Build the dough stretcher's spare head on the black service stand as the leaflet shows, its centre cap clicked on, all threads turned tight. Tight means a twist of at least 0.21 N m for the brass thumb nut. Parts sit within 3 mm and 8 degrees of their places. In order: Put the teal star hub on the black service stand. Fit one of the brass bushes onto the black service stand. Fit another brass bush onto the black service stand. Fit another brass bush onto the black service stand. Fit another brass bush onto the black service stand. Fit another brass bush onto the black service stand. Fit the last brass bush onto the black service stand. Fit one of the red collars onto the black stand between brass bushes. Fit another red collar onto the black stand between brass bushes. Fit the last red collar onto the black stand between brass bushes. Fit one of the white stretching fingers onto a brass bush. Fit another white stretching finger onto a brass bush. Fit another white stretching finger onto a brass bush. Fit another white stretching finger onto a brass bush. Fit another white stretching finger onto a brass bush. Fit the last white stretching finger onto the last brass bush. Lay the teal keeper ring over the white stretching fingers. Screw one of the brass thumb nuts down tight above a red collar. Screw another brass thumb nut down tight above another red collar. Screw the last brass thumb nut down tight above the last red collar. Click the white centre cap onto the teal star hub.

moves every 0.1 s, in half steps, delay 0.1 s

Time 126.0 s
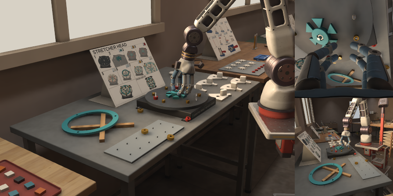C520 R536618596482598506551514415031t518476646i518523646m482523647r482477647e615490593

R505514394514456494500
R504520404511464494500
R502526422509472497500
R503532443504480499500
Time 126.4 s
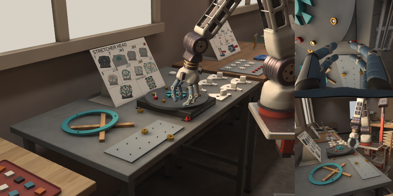C520 R538622574484598512575520437031t518476646i518523646m482523647r482477647e610492584

R503532469501488499500
R500528489500494500500
R499516499
R500504500500500500500
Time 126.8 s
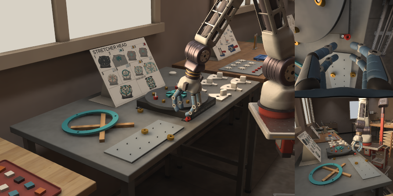C520 R538628568483598512580521444031t518476646i518523646m482523647r482477647e606494581

hold
R500500500
R501504501
R506516506
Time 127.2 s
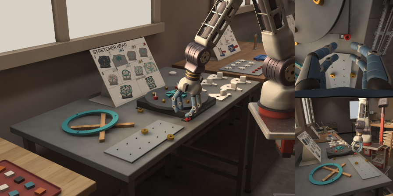C520 R538629568483598512580521444031t518476646i518523646m482523647r482477647e606494581

R508528509
R508536509
R506536509
R503530506
